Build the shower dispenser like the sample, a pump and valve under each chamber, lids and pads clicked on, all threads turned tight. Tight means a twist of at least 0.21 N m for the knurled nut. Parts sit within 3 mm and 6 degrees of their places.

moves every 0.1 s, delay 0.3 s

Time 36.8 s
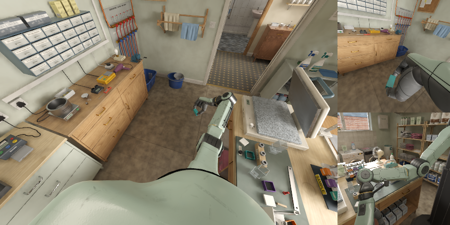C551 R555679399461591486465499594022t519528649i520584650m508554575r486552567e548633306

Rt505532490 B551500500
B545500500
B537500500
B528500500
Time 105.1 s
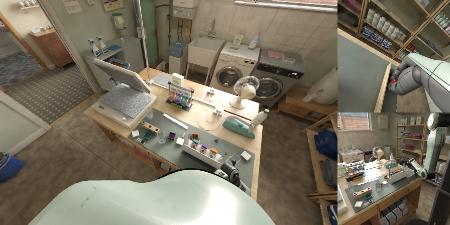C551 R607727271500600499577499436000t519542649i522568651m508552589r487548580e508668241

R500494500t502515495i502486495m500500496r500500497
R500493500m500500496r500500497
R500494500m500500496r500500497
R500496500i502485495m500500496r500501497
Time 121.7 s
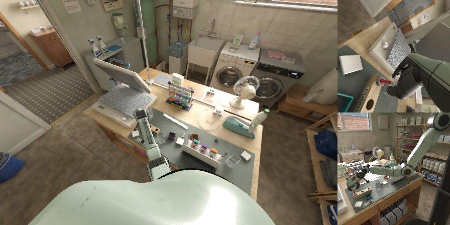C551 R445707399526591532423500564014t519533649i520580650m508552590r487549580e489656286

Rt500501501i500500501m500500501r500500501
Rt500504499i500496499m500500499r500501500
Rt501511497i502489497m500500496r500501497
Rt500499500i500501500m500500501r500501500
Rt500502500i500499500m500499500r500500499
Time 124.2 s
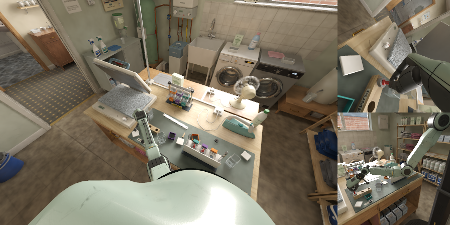C551 R443710399526591531423500564000t519548649i523563650m508553582r487550573e488656286

R500506499
R501502500
R501495501t501506498i501494498m500500501
R501488501t501506498r500500501
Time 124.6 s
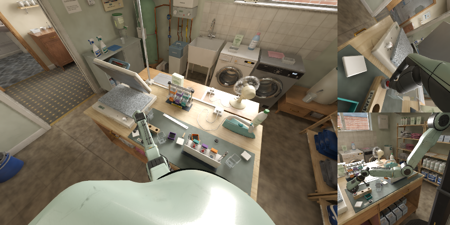C551 R442714398526591531423500564000t519548649i522563650m508553582r487550573e488656286

R501487501t501506498i501493498m500500501
R501490500t501508498i501492498
R501491500t502509498i502491497m500500499r500500499
R500492500t502510497i502489496
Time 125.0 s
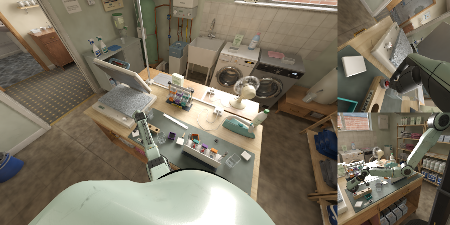C551 R443711399526591531423500564000t519548648i522563650m508553583r487550574e488656286

Rt501506499i500497499
Rt501505499i499501500m500500503r500499502
Rt501504499i500502501m500500504r500499504
Rt501503499i500502501m500500505r500499504
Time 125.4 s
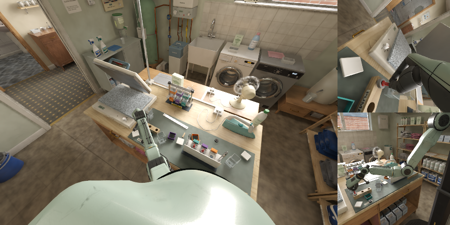C551 R443708399526591531423500564000t519547649i523560650m508553582r487550573e488656286

Rm500500504r500500504
Rt501505499i500497499m500500502r500500502
Rt501506499m500500499r500500499
R501505500t501498499i500503500m500500499r500500499
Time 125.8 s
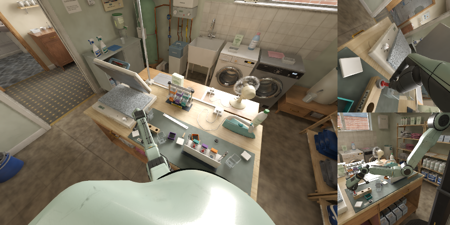C551 R443708399526591531423500564000t519548649i523564651m508553587r487548577e488656286

R501510499t501484500i499517501m500500501r500500501
R501510499500500501500t501474500i497527500m500500503r500500502
R501507499i497522499r500500502
R501504500m500500501
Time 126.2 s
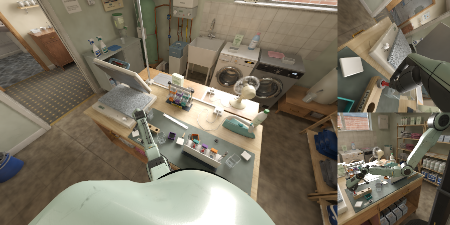C551 R443710399526591531423500564000t519544648i522568651m508553587r487548578e488656286

hold
hold
hold
hold
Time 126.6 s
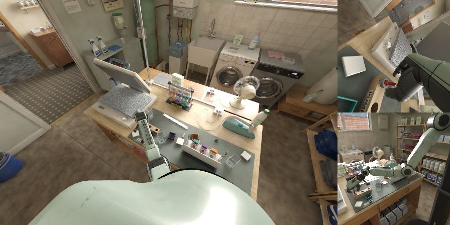C551 R443712399525592531423500564029t519523649i519590650m508553590r487548580e488656286

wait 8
R502495500t500505500i500497500
R505490501t500508500i500494500
R506488501t500511500i501491500
R505490501t500511500i501489500
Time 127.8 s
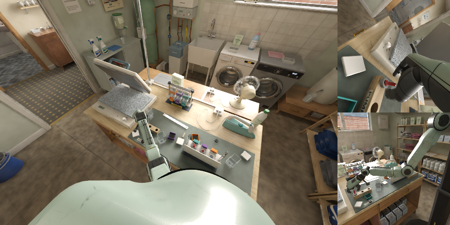C551 R443712399526592531423500564030t519523649i519590650m508553590r487548580e488656286

R502494501t500502499i500498499
Rt501508498i501492498m500500497r500500498
R500500500t500501500i500498500m499500500r500500501
Rt500501501i500499501m500500501r500500501
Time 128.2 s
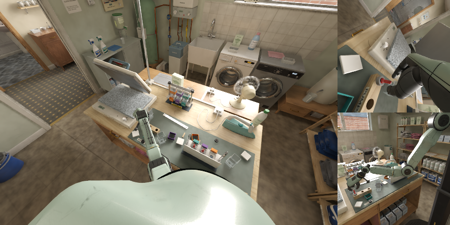C551 R445707399525591531423499564012t520535649i520580650m508552590r487548580e489656286

Rt499499501i500500501r500500501
Rt500505499i501496499m500500499r500500499
Rt500501500i500500501m499500500r500500499
Rt500503500i500499500m499500500
Rt500499500i500502500m500500501
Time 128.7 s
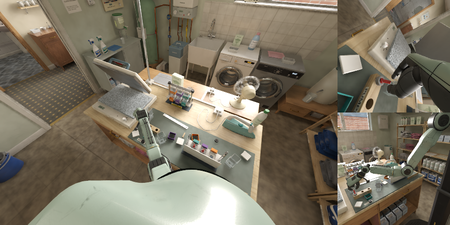C551 R445707399525591531423500564009t520537649i521577650m508552590r487548580e489656286

Rt500503500i500497500r500500501
Rt500504500i500497500
Ri500496500
Rt499504500i500495500
Rt499503500
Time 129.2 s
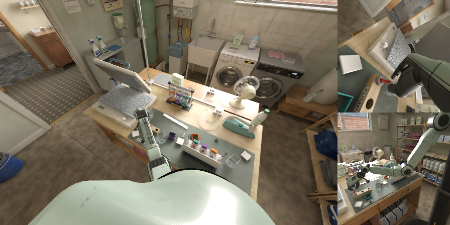C551 R445707399526591531423500564005t520540648i521576650m508552590r487548580e489656286

Rt500503500i501496500
Rt501504500i501495500
Rt500504500i500495500
Rt500504500i500495500
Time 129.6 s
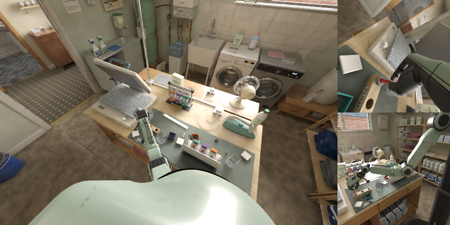C551 R445707399526591531423500564000t519545648i521570650m508552590r487548580e489656286

Rt500502499i500496499r500500499
R499501501t501509497i502489496m500500497r500500497
R498503502t501511497i502488496m500500496r500500496
R498505502t500504499i500496499r500500496
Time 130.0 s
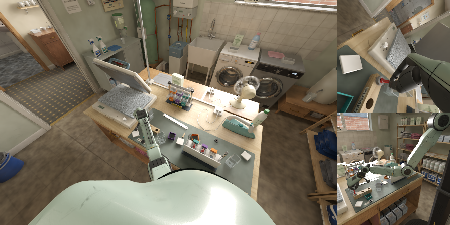C551 R445707399525591531423500564000t519548649i522566651m508552590r487548580e489656286

R499506500t500503499i500497499m500500496r500500496
R497505499i501497499m500500496r500500497
R495505497r500501498
R495506496
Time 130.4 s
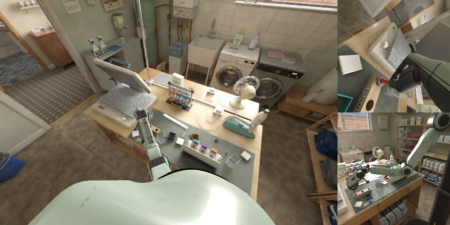C551 R445709400526592531423500564000t519549649i522564650m508552586r487548576e489656286

R496509497
R497510499
R499509500t500503499
R500506500
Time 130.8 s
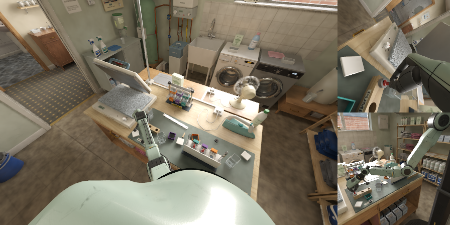C551 R443711399526592531423500564000t519549648i523564650m508552582r487549573e488656286

R501501500
R502494500
R502488501
R501487501
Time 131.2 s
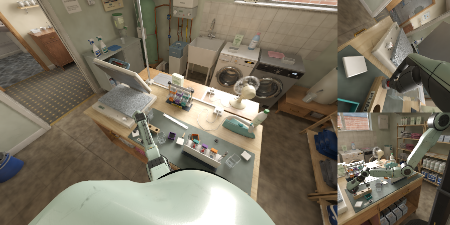C551 R442714399526591531423500564000t519549648i523564650m508552582r487549573e488656286

R501491500
R500492500
R500493500
R500495500
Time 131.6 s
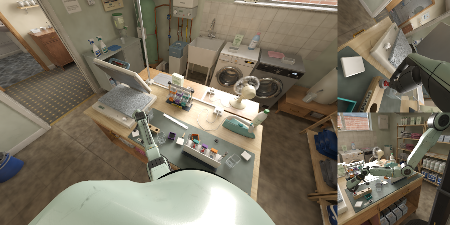C551 R443711399525592531423500564000t519549648i523564650m508552582r487549573e488656286

Ri500497499
Rt500502499
hold
R500501500i501498499
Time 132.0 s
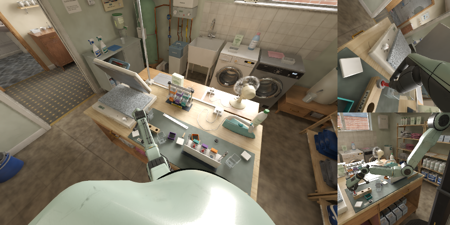C551 R443708399525591531423499564000t519549648i523564650m508552582r487549573e488656286

R500505500t501495500i500505501m500500502r500500502
R501509500t500482501i498518501m500500505r500499505
R501510499500500499500t500475500i497525500m500500507r500499506
R501508499t500479500i498520499m500499504
Rm500500502r500500502
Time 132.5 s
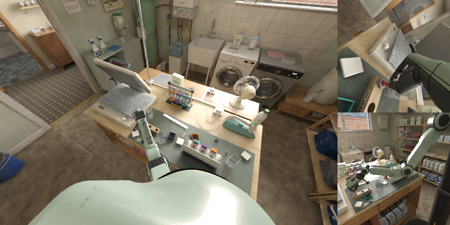C551 R443710399526591531423500564000t519542648i522570651m508552585r487549575e488656286

R500501500t500496500i499504500
Ri499501500
hold
hold
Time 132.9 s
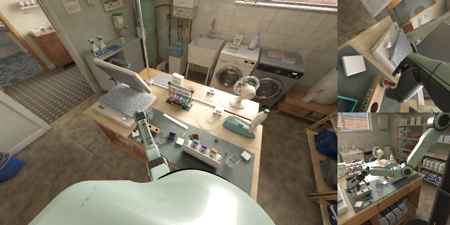C551 R443712398526591531423500564030t519522648i520590650m508552589r487548579e488656286

hold
Rt500501500
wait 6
R502491501498497502500
R505482503495495504500
R509481505492492506500
R511484506489489508500
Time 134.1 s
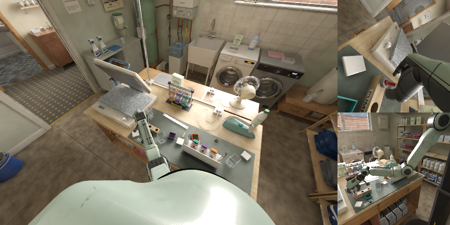C551 R443711398525592531422500563030t519523649i519591650m508552589r487548579e489656286

R512486508486487509500
R512488509485486508500
R511490508487488507500
R509492506489490506500
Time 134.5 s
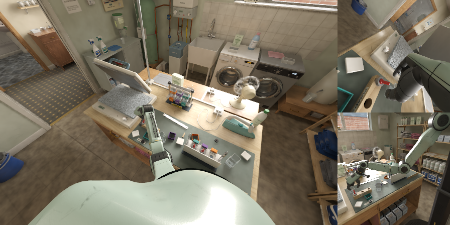C551 R447704401511598519413500550030t519523649i519591650m508552589r487548579e492650296

R506496504491492504500
R504499503494495502500
R503501501497498501500
hold
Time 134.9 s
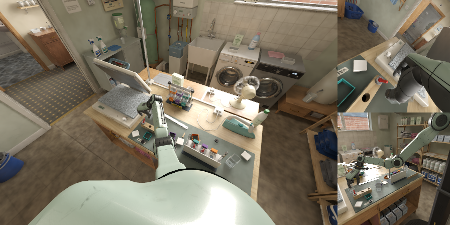C551 R450701402501600503406500535030t519523649i519591650m508552589r487548579e495640310

hold
hold
hold
R496504499502503502500t500503500i500496500
R493509498504506504500t500505500i500494500
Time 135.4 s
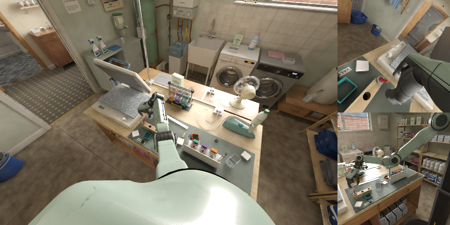C551 R451701403500600500406500533030t519523649i519591650m508552589r487548579e496637313

R491513496505507505500
R491513497506507505500t500504500i500494500
R493512497505505503500t500503500
R496509499503503502500t500503500
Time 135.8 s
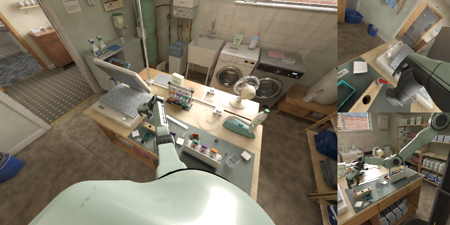C551 R449704402496600504408495539025t519526649i520587650m508552589r487548579e496640309

R498506500t500501500i501497500
R500502500t500506499i501491498m500500499r500500499
Rt500502500i500499500m500500501r500500501
Rr500500501
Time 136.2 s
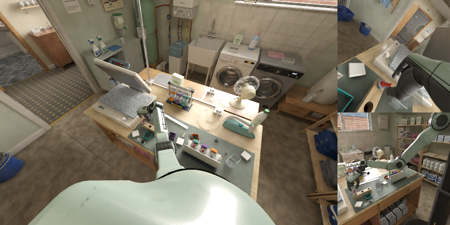C551 R446708402492599510411488544018t520530649i520582650m508552589r487548579e496646303

hold
Ri500502500
hold
hold
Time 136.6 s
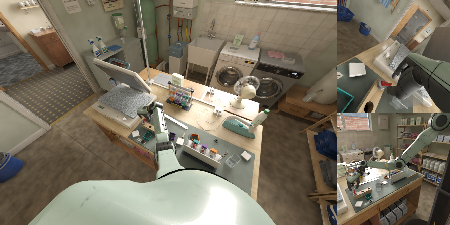C551 R446708402492599510411488544016t520532649i520581650m508552590r487548580e496646303

R500503500i499500500
R500506500
R500509500
R500511500t500501500
R500511500
R500508500
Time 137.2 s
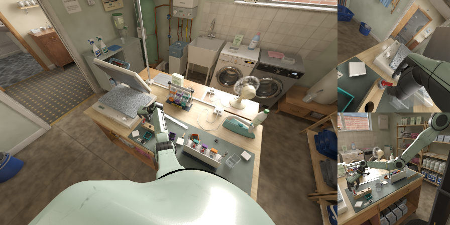C551 R446710402492599510411488544016t520532649i520581650m508552590r487548580e496646304

hold
hold
hold
hold
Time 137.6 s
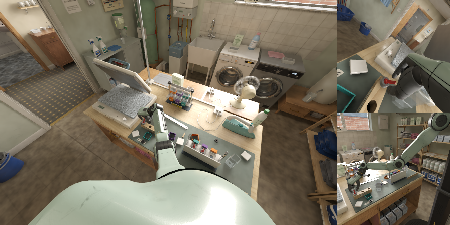C551 R446714402492599510411488544015t520533649i520581650m508552590r487548580e496645304

Rt500503500i501496500
Rt500504500i501495500
R500500500t500504500i501495500
Rt500504500i501495500
Rt499504500i500495500
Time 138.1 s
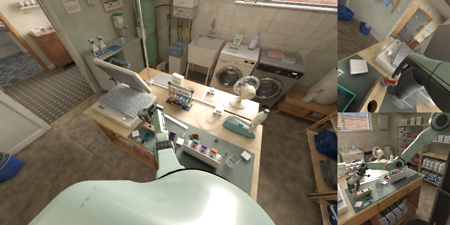C551 R446714402492599510411488544011t520535649i521578650m508552590r487548580e496645304

Rt500504500i500495500
Rt500504500i500495500
Rt500504500i501495500
Rt500504500i501494500
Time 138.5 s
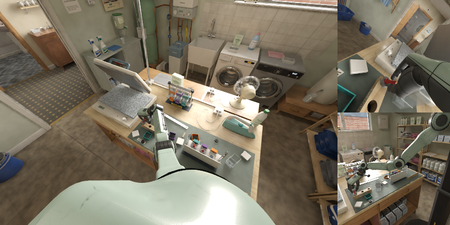C551 R446714402492599510411488544004t519540649i521572651m508552590r487548580e496645304

Rt500503499i501496499m500500499r500500499
Rt501511496i502487495m500500497r500500497
Rt502520492i503480491m500499496r500500496
Rt503522492i504478491m500500496r500500496
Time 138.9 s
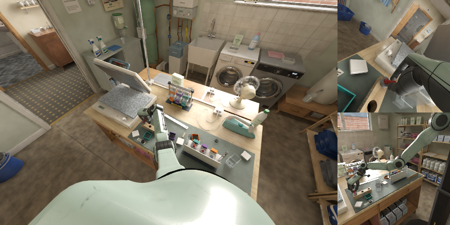C551 R446714402492599510411488544000t519542649i522569651m508552590r487548580e496645304

Rt503522492m500500496r500500496
R501499501m500500496r500500497
R501498501i499478490m500500496r500500497
R502497501m500500496r500501497
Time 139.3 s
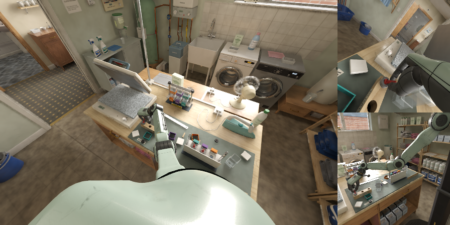C551 R446714402492599510411488544000t520544648i527567650m508552585r487549575e496645304

R503496501
R503495502t505521492i504479491m500500496r500501497
R503495503
R502495503m500501497r500501497
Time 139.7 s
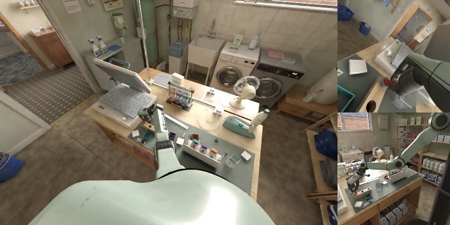C551 R446713402492599510411488544000t519544648i522567650m508552580r487549571e496645304

R501495503
R501494503
R501495501
R500494500
